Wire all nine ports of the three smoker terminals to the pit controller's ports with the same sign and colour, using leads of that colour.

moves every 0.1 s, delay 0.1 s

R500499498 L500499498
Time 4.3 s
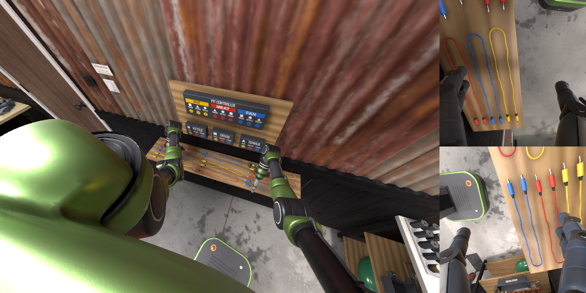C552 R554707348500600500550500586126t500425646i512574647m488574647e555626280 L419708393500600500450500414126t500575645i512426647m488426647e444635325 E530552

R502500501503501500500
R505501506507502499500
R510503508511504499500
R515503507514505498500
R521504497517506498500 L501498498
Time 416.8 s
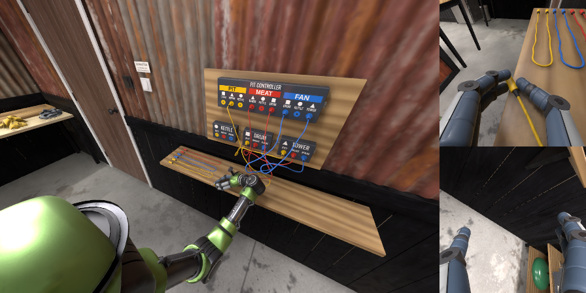C534 R590691277561547564567426491126t500425646i512574647m488574647e520644168 L493656391413546519528513595007t500513646i512490647m488487647e482649299 E527534

Lt500499499i500503499m500502499
Lt500487494i500508496m500510496
Lt500478489i500513492m500517493
Lt500483492i500510495m500515494
Lt500488495m500518493
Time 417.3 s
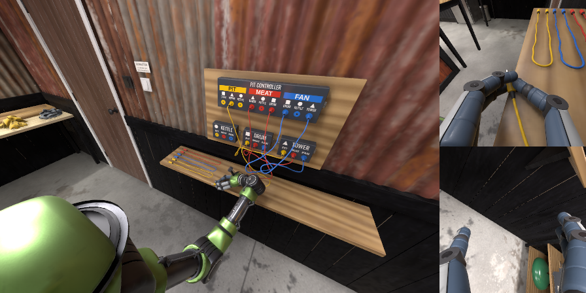C534 R590691277561547564567426491126t500425646i512574647m488574647e520644168 L493656391413546519528513595000t500507643i512500643m488486647e482649299 E527534

Lt500490496m500520492
Lm500520491
Lt500489495
hold
L499498499
L498487498500501500500
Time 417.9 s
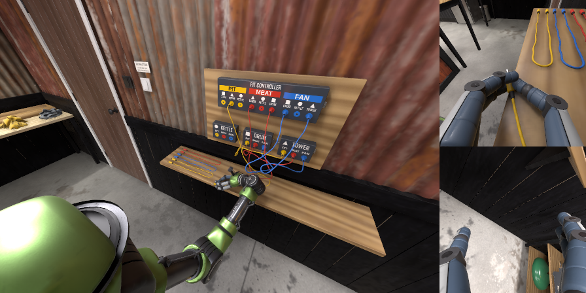C534 R590691277561547564567426491126t500425646i512574647m488574647e520644168 L493656391413546519528513595000t500507643i512500643m488487648e482649299 E527534

L495475498500503500500
L489470498500510499500
L483474500500516498500
L478482501500521498500
L476487502500523498500
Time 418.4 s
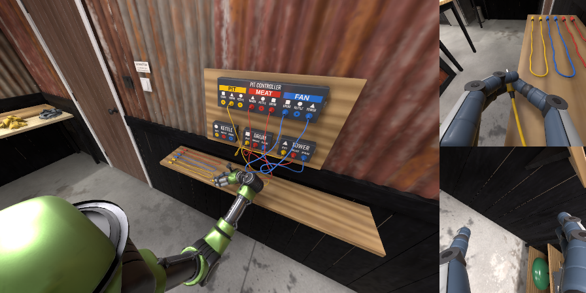C534 R590691277561547564567426491126t500425646i512574647m488574647e520644167 L490648391416547527537512592000t500507643i512500643m488487648e479651297 E527534

L476491502500524498500m500520490
L477492502501524498500
L477492502501524497500
L476492503501524497500
L476490503500524497500t500490496m500521490
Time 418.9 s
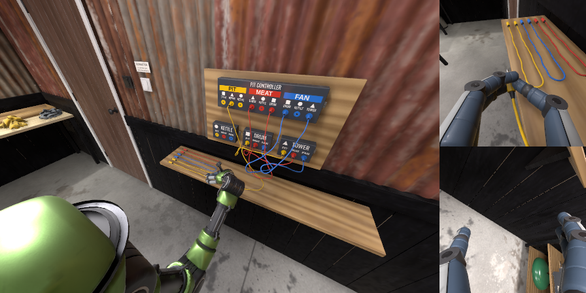C534 R590691277561547564567426491126t500425646i512574647m488574647e520644168 L480644393434550557569510571000t500507643i512500643m488487647e464658284 E527534

L477488503500523498500
L480482503501523498500
L482476504501524497500
L485466505501524497500
L489457506501524497500
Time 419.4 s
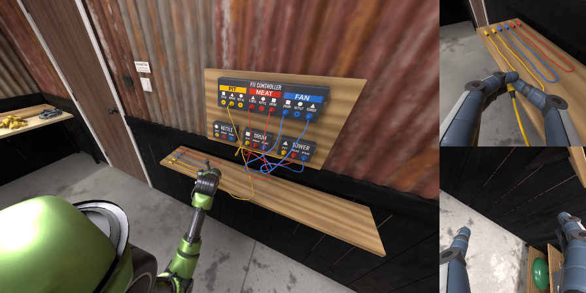C534 R590691277561547564567426491126t500425646i512574647m488574647e521645168 L471637395460552575590507543000t500508644i512500643m488487647e457659281 E527534

L492447506501524498500
L494441507500524498500
L495437507500524498500
L496436507500524497500t500486494i500507496m500523488
L497436507500524497500
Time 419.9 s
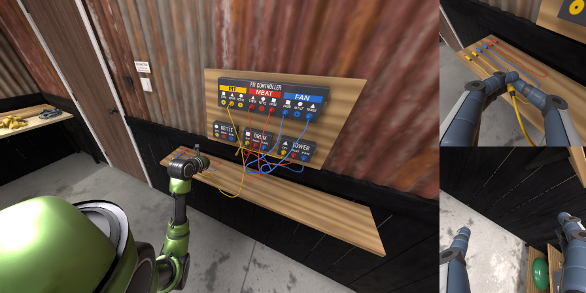C534 R590691277561547564566426491126t500425646i512574647m488574647e521644168 L469617398488552584599503513000t500508644i512500643m488487647e455655296 E527534

L499436508500524497500t500485493i500508495m500525487
L504435509500524498500i500508496
L510435509500524498500
L517435510501523498500
L522436511501522497500
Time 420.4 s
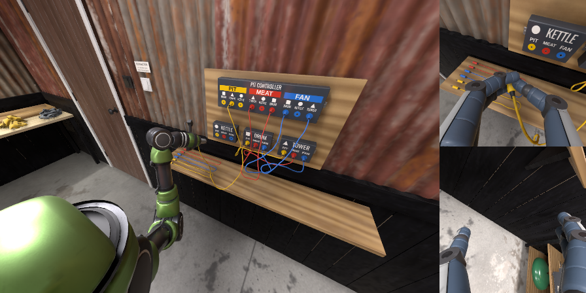C534 R590691277561547564566426491126t500425646i512574647m488574647e521644167 L471587403523552582596499474000t500508644i512501643m488487647e445634329 E527534

L526437512500522497500
L529439514500521497500
L532447521500519498500
L534456529501516498500
L534469536501513498500
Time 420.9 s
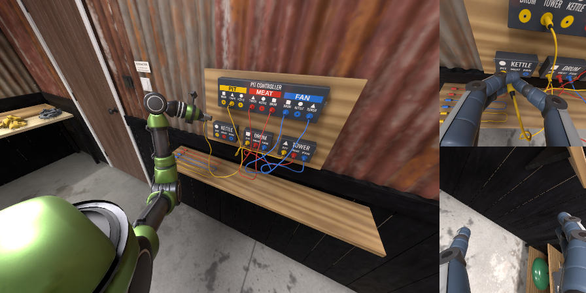C534 R590691277561547564566426491126t500425646i512574647m488574647e521644167 L483561410549551571584496446000t500508644i512501643m488487647e445610346 E527534

L532478539501511499500t500484493i500509495m500527485
L526487535501507499500t500482491i500511494m500529484
L520491528501505499500t500479489i500513493m500531482
L512496516t500478488i500513492m500531481
Lm500532481
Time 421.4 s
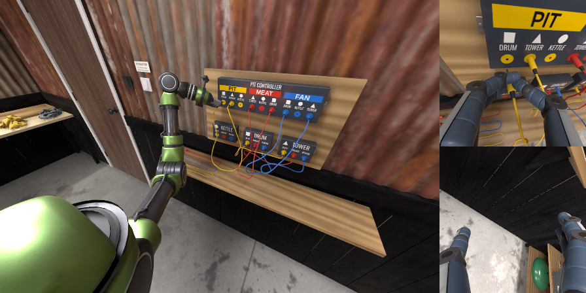C534 R590691276561547564566426491126t500425646i512574647m488574647e521644167 L495554425559550564575495435000t500507644i512503642m488488647e450597352 E527534

hold
hold
hold
hold
hold
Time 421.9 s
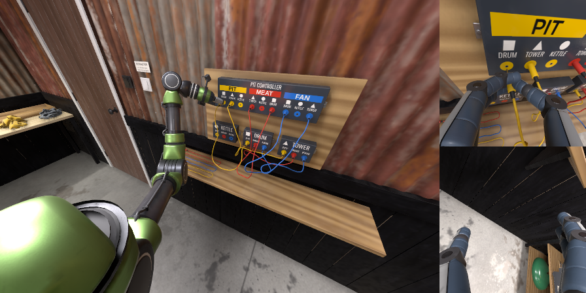C534 R590691276561547564566426491126t500425646i512574647m488574647e521644167 L496554426559549564575495434000t500507644i512503642m488488647e451598352 E527534

L501498498
hold
hold
L501499499499501501500
L501499499497502502500
L501498500496503502500
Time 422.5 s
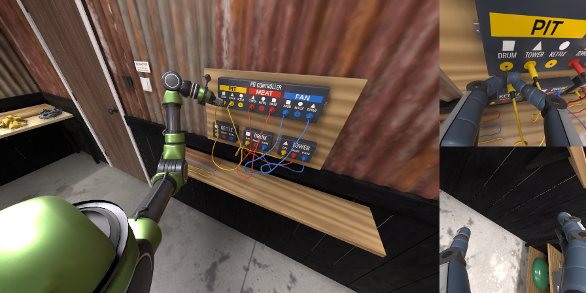C534 R590691276561547564566426491126t500425646i512574647m488574647e521644167 L496554426559549564575495434000t500507644i512503642m488488647e451597352 E527534

L501498500496503502500
L501498501496503502500t500479489m500532480
L501498501496503502500
L501498501
L502499501
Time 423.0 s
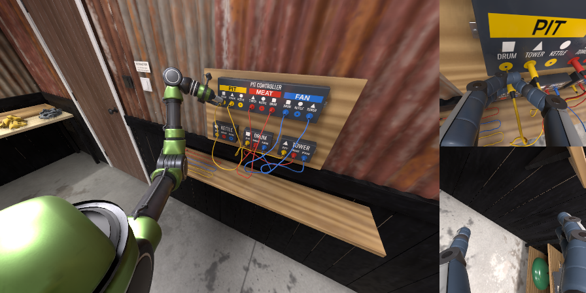C534 R590691276561547564566426491126t500425646i512574647m488574647e521644167 L497553427560555557572493431000t500507644i512503642m488488647e451591354 E527534

L502499502
L503498503
L503499503
L503499502
L502499501
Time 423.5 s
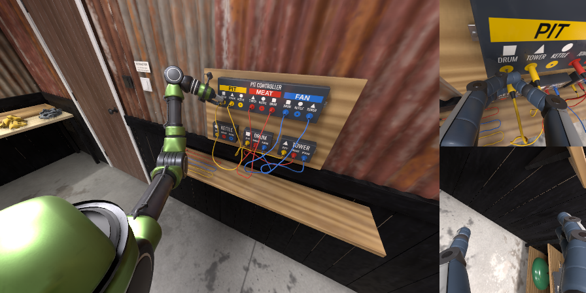C534 R590691276561547564566426491126t500425646i512574647m488574647e521644167 L497553428561556557572492431000t500507644i512503642m488488647e451590354 E527534

hold
hold
hold
hold
L502500501t500476486i500515490m500535477
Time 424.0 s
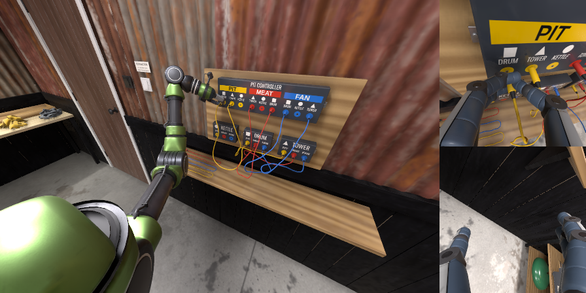C534 R590691276561547564566426491126t500425646i512574647m488574647e521644167 L498553429560556557572492431000t500507644i512503642m488488647e452590354 E527534

L504501504t500475485m500536476
L505501506i500516490
L506501506
L505501505
L506502505
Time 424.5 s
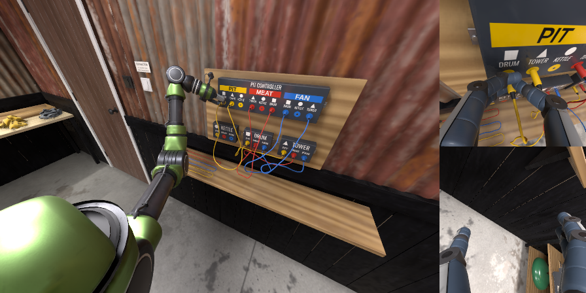C534 R590691277561547564566426491126t500425646i512574647m488574647e521644168 L498554430560556557572493431000t500507644i512504642m488488647e452589355 E527534

hold
L505501504
L505501504
hold
L505502503
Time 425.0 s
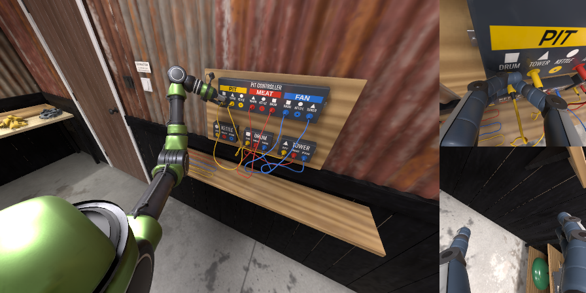C534 R591691277561547564566426491126t500425646i512574647m488574647e521645168 L499554432560556557572493431000t500507643i512504642m488488646e453588355 E527534

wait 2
L502500500
L502501499
L501500498
L500500497t500476486m500537475
hold
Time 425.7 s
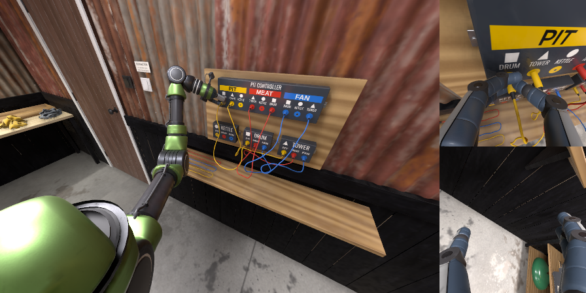C534 R590691277561547564566426491126t500425646i512574647m488574647e521644167 L499554431560556557572493431000t500507643i512504642m488488646e452589355 E527534

hold
L501500497
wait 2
Lt500481491i500511493m500529483
L500500496t500493498i500504498m500511496
Lt500501500i500499500m500499500
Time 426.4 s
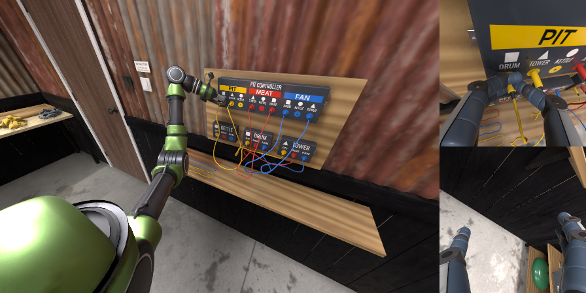C534 R590691276561547564566426491126t500425646i512574647m488574647e521644167 L499554430560556557572493431000t500508644i512504642m488488647e452589354 E527534

L499499495t500502500i500498500m500498500
L493495488t500503499i500498499m500498499
L485489480t500504499i500497499m500497499
L476484471501499499500t500504500i500488502m500497499
L470484467502497497500t500504502i500486504m500498500
